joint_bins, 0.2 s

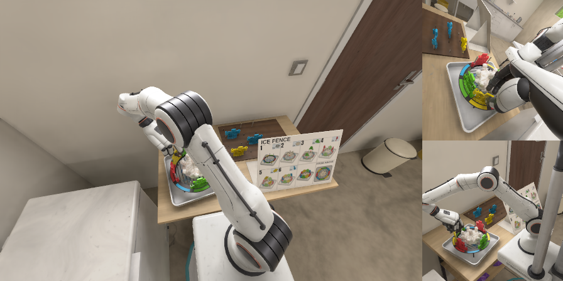R joints -35 42 77 -54 124 125, 514 239 979, -1 -6 -100, -64 -76 6, 16, tips 21 47 177, 34 84 179, 9 85 178, -14 60 82, -31 58 74. Torso joints 573. Base. Camera 17 144 1634, 62 -12 -77, -18 -98 0

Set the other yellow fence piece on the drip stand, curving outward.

128 123 126 121 139 120 39 128 128 128 128 128 128 128 128 128 128 126 132 128 127 132 128 128 128 128
